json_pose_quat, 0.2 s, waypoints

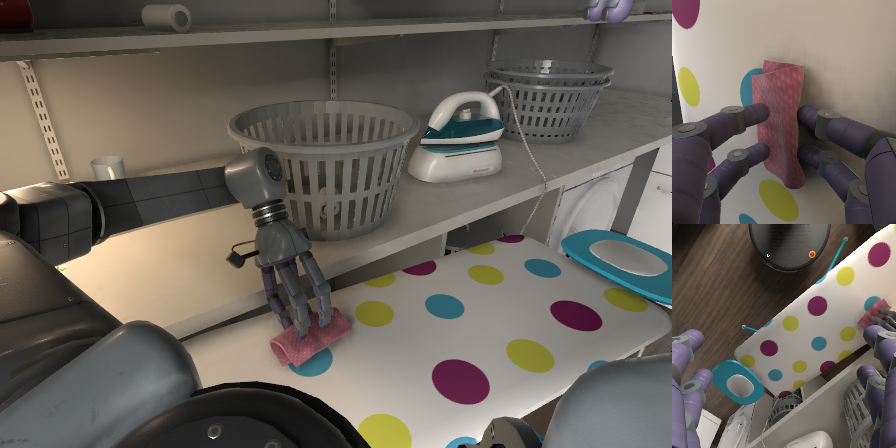R 449 -53 465, 0 0 -100, 0 100 0, 151, tips 22 -87 176, 22 87 176, -22 87 176, -22 -87 176. L 530 344 -13, -37 -38 -85, 59 61 -53, 27, tips 22 23 175, 22 -24 176, -22 -23 176, -22 23 176. Camera 15 187 464, 86 17 -47, 19 -98 -1
{"right": {"position": [0.449, -0.053, 0.465], "rotation": [0.000, 0.000, -1.000, 0.000], "gripper": 0.151, "thumb": [0.022, -0.087, 0.176], "index": [0.022, 0.087, 0.176], "middle": [-0.022, 0.087, 0.176], "ring": [-0.022, -0.087, 0.176]}, "left": {"position": [0.530, 0.344, -0.013], "rotation": [0.102, -0.361, -0.891, 0.256], "gripper": 0.027, "thumb": [0.022, 0.023, 0.175], "index": [0.022, -0.024, 0.176], "middle": [-0.022, -0.023, 0.176], "ring": [-0.022, 0.023, 0.176]}}

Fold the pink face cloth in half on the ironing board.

{"left": {"gripper": 0.040, "thumb": [0.022, 0.032, 0.176], "index": [0.022, -0.029, 0.176], "middle": [-0.022, -0.028, 0.176], "ring": [-0.022, 0.030, 0.176]}}
